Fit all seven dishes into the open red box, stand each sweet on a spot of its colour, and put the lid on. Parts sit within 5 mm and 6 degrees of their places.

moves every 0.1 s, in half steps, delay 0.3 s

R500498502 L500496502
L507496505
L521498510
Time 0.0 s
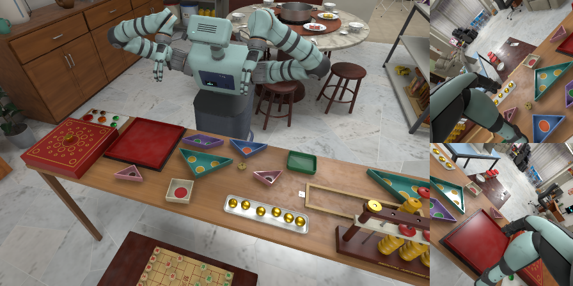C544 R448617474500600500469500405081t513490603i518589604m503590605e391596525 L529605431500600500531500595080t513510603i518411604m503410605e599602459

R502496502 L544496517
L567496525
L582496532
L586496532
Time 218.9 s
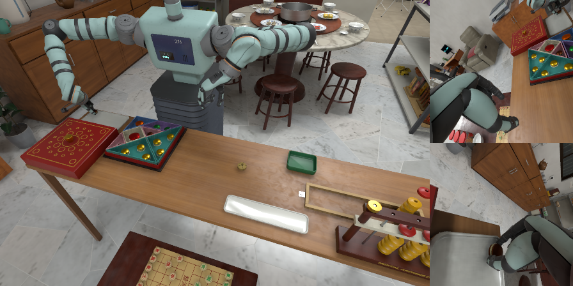C544 R345676490526596513456500590012t513522604i513556605m506537559e328586516 L498605400500600500595500532023t513486604i512435605m505464562e575572453

R514438486500506500500
R530442468500512500500
R546458445500520500500
R563474425500526498500
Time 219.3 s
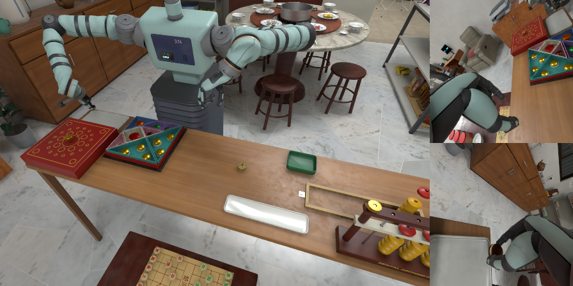C544 R346667489526596513456500590012t513522605i513556605m506537556e328582518 L498605400500600500595500532023t513486604i512435605m505464562e575572453

R576488411500532498500
R583496404500534500500
R585498403498536500500
R585498401498536498500
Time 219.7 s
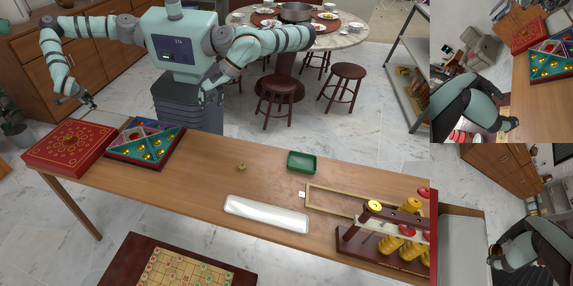C544 R358659475528596508471500596012t513522605i513556605m506537556e329581510 L498605400500600500595500532023t513486604i512435605m505464562e575572453

R585498401498536498500
R585498401498536500500
R578504408498534500500
R570512420498530500500
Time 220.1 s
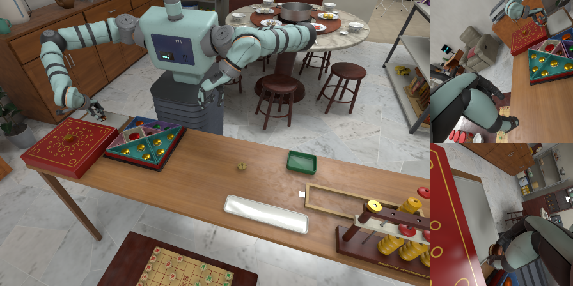C544 R376659453529596502498499600012t513522605i513556605m506537556e336589492 L498605400500600500595500532023t513486604i512435605m505464562e575572453

R553520440496522499500
R535526459496516499500
R517524481
R505518495498504500500
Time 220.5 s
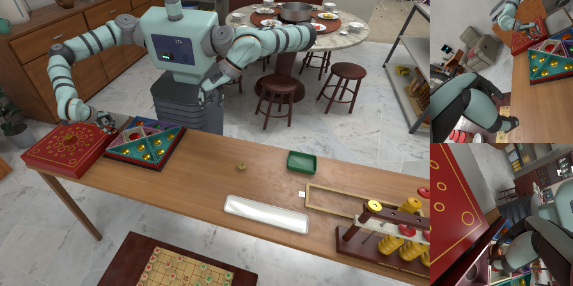C544 R393661434529596495521499598012t513522605i513556605m506537556e348597477 L498605400500600500595500532023t513486604i512435605m505464562e575572453

hold
hold
hold
hold
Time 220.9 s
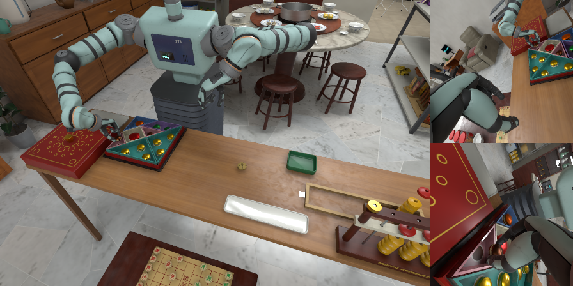C544 R396665429529596492527500596012t513522605i513556605m506537556e354602473 L498605400500600500595500532023t513486604i512435605m505464562e575572453

hold
R497498504
hold
hold
R500498502
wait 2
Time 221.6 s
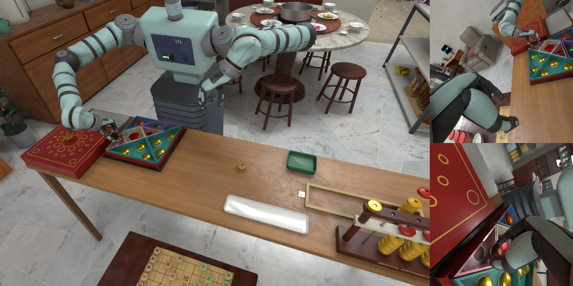C544 R396666429529595492527500596012t513522605i513556605m506537556e353602473 L498605400500600500595500532023t513486604i512435605m505464562e575572453

R499500504
R499506504
R499514504
R500520502
R500524502
R500526502
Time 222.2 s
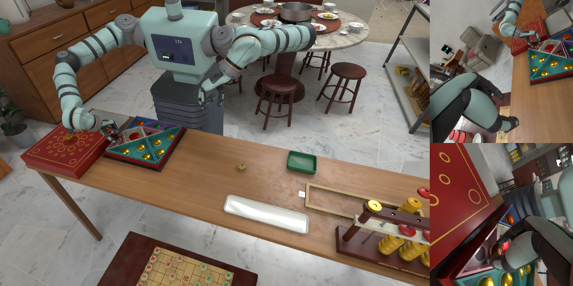C544 R396667429529596492527500596012t513522605i513556605m506537556e354603473 L498605400500600500595500532023t513486604i512435605m505464562e575572453

R499520504
R499510504t500505499i501495499m500500499
R500502502t500502500i500498500m500500499
Rt500499500i500501500m500500501
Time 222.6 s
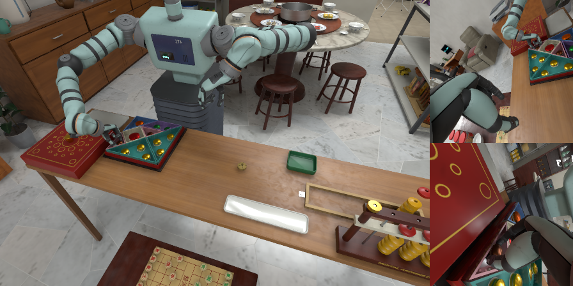C544 R396673429529596492527500596012t513522605i513556605m506537556e355606473 L498605400500600500595500532023t513486604i512435605m505464562e575572453

Rt500499500i500501500m500500501
Rt500498500i500502500
R500496502t500498500i500502500
Rt500497500i500503500
hold
Rt500497500
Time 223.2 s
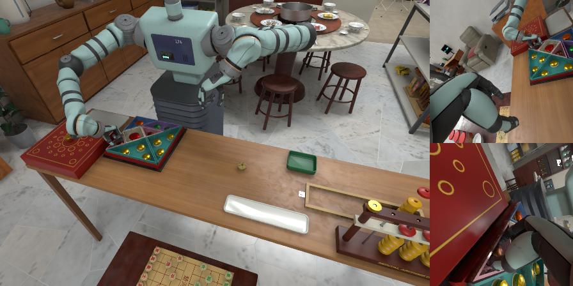C544 R396674429529596492527500596015t512520605i513558606m506537556e355607473 L498605400500600500595500532023t513486604i512435605m505464562e575572453

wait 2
R500490502
R499480504t500497500i500501500m500500501
R499464504t500493500i500506500m500500504
R499448504t500495500m500500505
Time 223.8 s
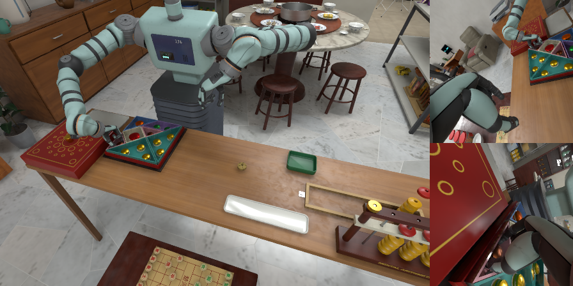C544 R396674429529596492527500596019t512517605i513561606m506537556e355607473 L498605400500600500595500532023t513486604i512435605m505464562e575572453

R497436504500498500500t500496500
R493428503500496502500m499500503
R476434500501492504500
R456448499503484507500
